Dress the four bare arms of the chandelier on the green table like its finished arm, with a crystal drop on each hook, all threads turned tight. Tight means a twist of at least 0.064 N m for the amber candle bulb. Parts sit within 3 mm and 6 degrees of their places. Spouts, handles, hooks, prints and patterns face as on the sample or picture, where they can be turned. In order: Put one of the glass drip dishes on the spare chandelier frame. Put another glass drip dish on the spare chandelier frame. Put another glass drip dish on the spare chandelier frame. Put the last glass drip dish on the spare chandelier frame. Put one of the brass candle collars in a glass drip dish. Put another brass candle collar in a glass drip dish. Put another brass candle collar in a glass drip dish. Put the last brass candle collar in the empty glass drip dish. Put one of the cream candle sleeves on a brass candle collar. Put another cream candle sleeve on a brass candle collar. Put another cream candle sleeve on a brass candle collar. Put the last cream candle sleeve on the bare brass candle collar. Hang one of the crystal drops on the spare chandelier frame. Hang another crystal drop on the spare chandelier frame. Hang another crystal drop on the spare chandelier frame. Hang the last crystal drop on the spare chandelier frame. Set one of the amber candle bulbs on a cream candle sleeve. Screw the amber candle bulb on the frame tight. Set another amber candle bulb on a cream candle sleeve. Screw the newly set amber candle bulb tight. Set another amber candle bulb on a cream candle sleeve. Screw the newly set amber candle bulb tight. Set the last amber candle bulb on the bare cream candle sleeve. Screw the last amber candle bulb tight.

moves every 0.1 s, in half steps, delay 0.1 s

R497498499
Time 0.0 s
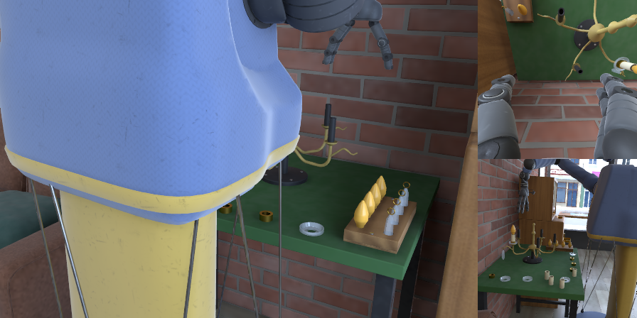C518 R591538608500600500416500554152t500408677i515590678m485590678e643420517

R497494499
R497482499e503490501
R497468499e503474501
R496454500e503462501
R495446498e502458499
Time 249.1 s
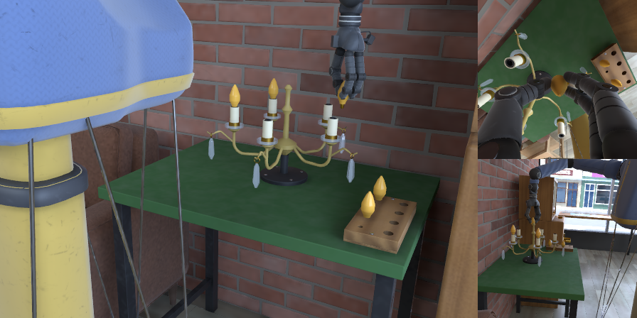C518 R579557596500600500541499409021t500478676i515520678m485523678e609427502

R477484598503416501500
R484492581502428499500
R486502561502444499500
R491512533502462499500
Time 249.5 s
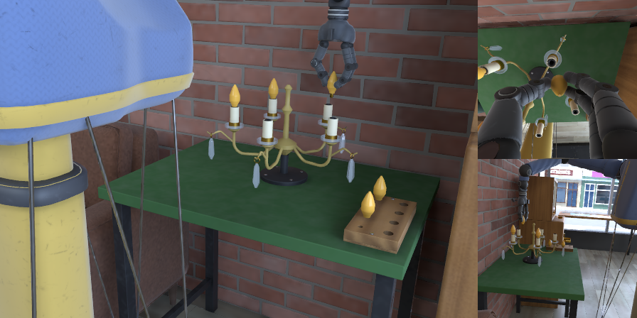C518 R575554617500600499586500449021t500478676i515520678m485523678e599422521

R494514510502476499500
R499508498
hold
hold
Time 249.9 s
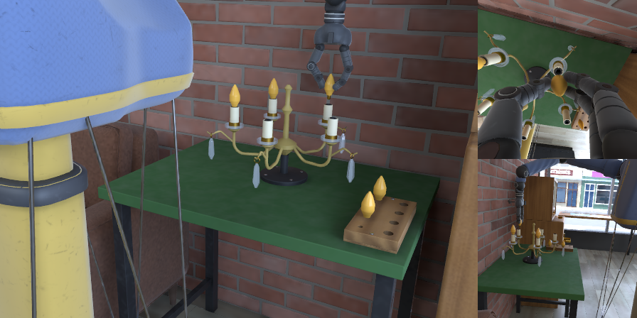C518 R575557621500600500594500467021t500478676i515520678m485523678e596423525

hold
R496498500
hold
hold
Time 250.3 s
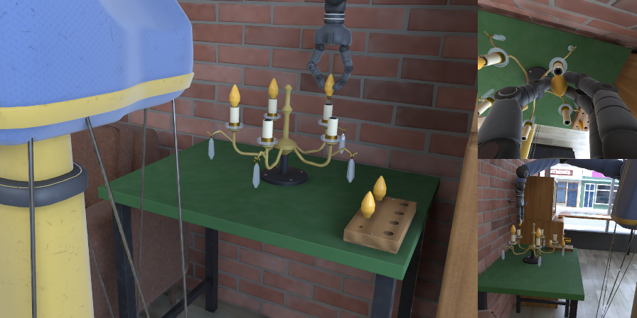C518 R574557622500600500594500467021t500478676i515520678m485523678e596423525

hold
R498502504500498500500
R499508510
R500512509500500500500
R498516505
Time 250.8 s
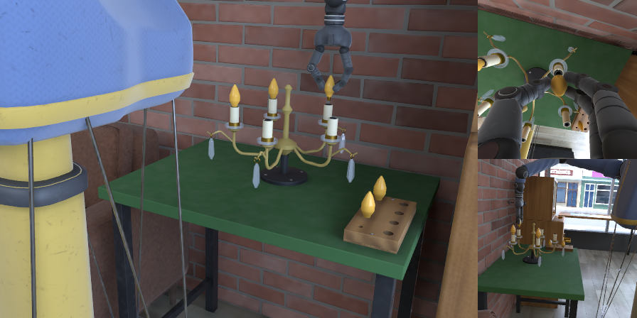C518 R575559623500600500595500467021t500478676i515520678m485523678e595424526

R497516502
R497514499
R497510499
R497506499
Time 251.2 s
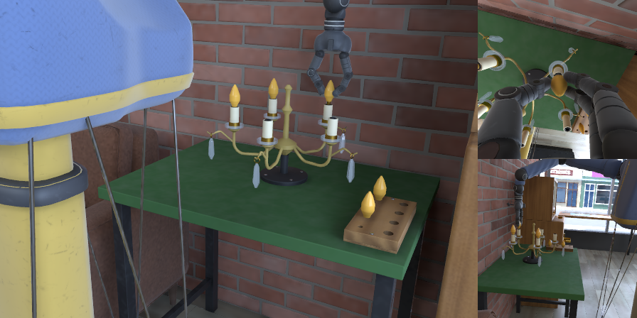C518 R575563623500600500594500467021t500478676i515520678m485523678e595426528

R497502499
hold
hold
R497502499500516500500
R497502499500534500500
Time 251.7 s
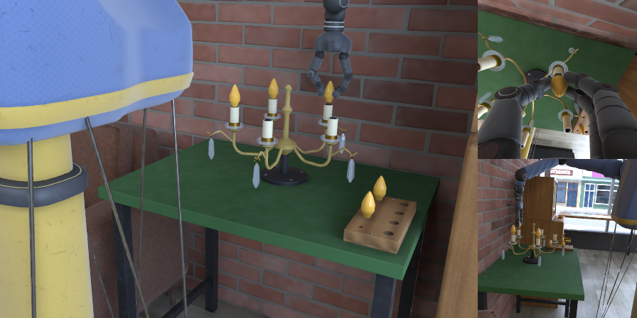C518 R575563623500600500594500467021t500478676i515520678m485523678e595427528

R500502500500556500500
R500502500500576500500e510530497
R500502500500592500500
R501502497500602500500
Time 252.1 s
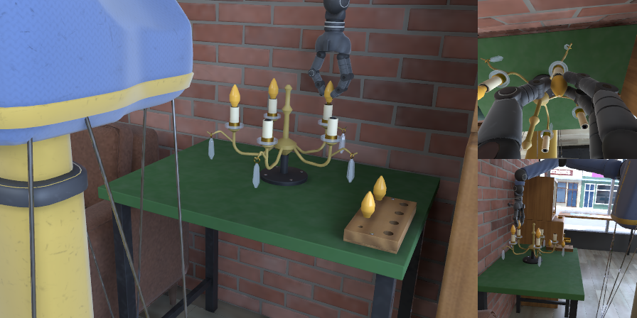C518 R575563623500600500576500435021t500478676i515520678m485523677e597431527

R501502497500606500500
R501502497499606498500e510540497
R501502497499606498500
R500502496500604500500
